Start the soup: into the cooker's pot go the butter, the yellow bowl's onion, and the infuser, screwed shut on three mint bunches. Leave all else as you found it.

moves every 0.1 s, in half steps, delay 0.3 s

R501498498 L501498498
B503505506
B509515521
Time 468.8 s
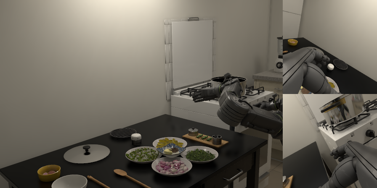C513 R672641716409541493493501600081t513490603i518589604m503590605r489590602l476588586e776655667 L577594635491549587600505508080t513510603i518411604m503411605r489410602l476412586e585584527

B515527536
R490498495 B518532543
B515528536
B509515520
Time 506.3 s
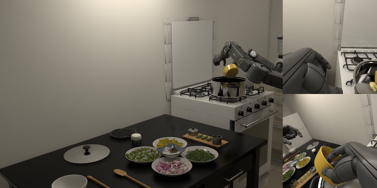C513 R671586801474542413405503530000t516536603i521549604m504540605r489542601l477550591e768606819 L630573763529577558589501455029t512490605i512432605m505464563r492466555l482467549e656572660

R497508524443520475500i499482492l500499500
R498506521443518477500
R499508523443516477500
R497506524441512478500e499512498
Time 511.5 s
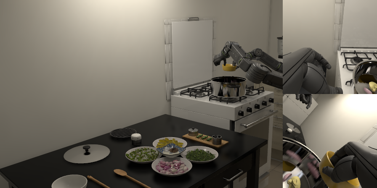C513 R677590827450586492415449486000t517539602i515552604m504539604r490539600l477549591e780604824 L631573763529577558589501455029t512490605i512432605m505464563r492466555l482467549e656572660

R500496494501500502500 B488526509
B484536513
B480544517
B477551519
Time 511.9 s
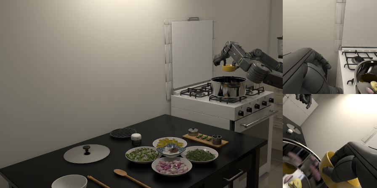C513 R675591824450586491415449485000t517539602i515552604m504539604r490539600l477549591e778604821 L630573760528577557590501456029t512490605i512432605m505464563r492466555l482467549e655572657

B475557520
B473560521
B472561523
B472560523
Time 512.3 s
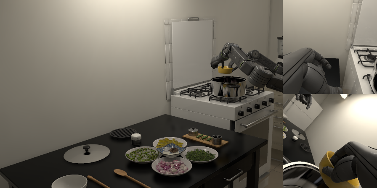C513 R660590797450586488417448481000t517539602i515552604m504539604r490539600l477549591e765604803 L618573731525577559592501460029t512490605i512432605m505464563r492466555l482467549e650572633

B473558521
B475554519
B479547518
B482539515
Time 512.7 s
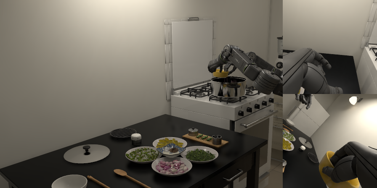C513 R644590762451586485418449475000t517539602i515552604m504539604r490539600l477549591e748604776 L606573693521576561594501466029t512490605i512432605m505464563r492466555l482467549e644572598

Rt492528481m501486491r500501501 B486530511
B491520507
B496510504
B500507503
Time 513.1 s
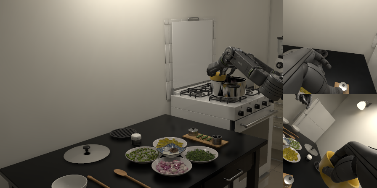C513 R633590736452586483419449471000t517539602i515552604m504539604r490539600l477549591e736604753 L599573665518576562596500471029t512490605i512432605m505464563r492466555l482467549e642572571

B502513505
B503524509
B504536513
B504546517
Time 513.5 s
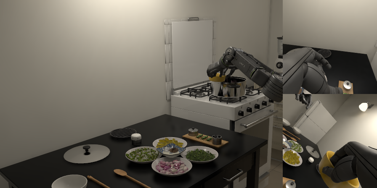C513 R631590731452586482420448470000t517539602i515552604m504539605r490540601l477549591e733605746 L598573660517577562596501472029t512490605i512432605m505464563r492466555l482467549e641572563

B505554520
B505559522
B506562523
B506562524
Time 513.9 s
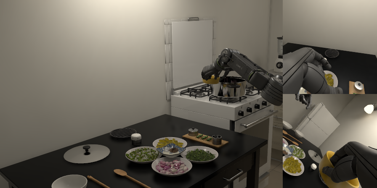C513 R615590713452586480421448467000t517539602i515552604m504539605r490540601l477549591e719604735 L585573640515577563597501476029t512490605i512432605m505464563r492466555l482467549e634572548

B506561523
B505558522
B504552520
B504544517
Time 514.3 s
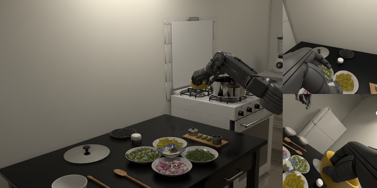C513 R592590683454586477423449462000t517539602i515552604m504539605r490540601l477549591e695604713 L567573609511577563599500483029t512490605i512432605m505464563r492466555l482467549e623572521

B503534513
B503524509
B501512505
B503506503
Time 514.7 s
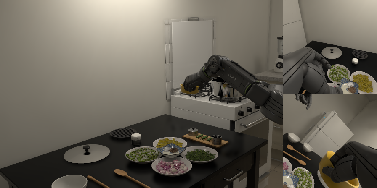C513 R576590657455586475426449457000t517539602i515552604m504539605r490540601l477549591e676604693 L555573582507576564599500488029t512490605i512432605m505464563r492466555l482467549e615572496

B508509504
B516519509
B523530514
B529539518
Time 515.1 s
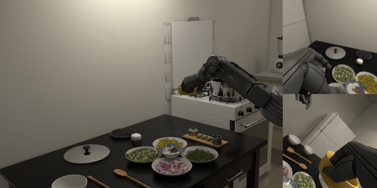C513 R572590652456586474426448456000t517539602i515552604m504539605r490540601l477549591e670605686 L552573576506577564599501490029t512490605i512432605m505464563r492466555l482467549e612572489

B535545521
B538549523
B540552524
B540552524
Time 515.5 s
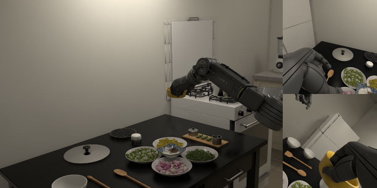C513 R553590638457586472428449453000t517539602i515552604m504539605r490540601l477549591e652604678 L536573561503577564600500495029t512490605i512432605m505464563r492466555l482467549e603572479

B539551524
B536547522
B531541519
B526533516
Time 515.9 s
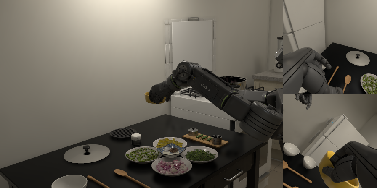C513 R524590614459586469432449448000t517539602i515552604m504539605r490540601l477549591e621604661 L513573536499577564600500501029t512490605i512432605m505464563r492466555l482467549e585572459

B519525512
B512515507
B505506503
B506502502
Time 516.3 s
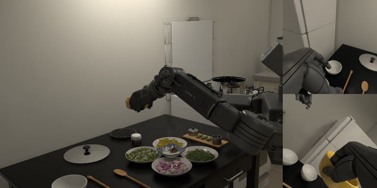C513 R503590593461586467435449444000t517539602i515552604m504539605r490540601l477549591e596604645 L496573515495576564600500507029t512490605i512432605m505464563r492466555l482467549e572572441

B512504504
B522509508
B531513511
B538516513
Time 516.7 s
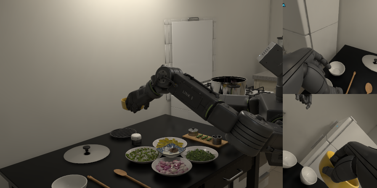C513 R500589591461585466436448444000t517539602i515552604m504539605r490540601l477549591e590604642 L494572512494577564600501508029t512490605i512432605m505464563r492466555l482467549e569572437

B544518515
B548520517
B552521519
B554522519
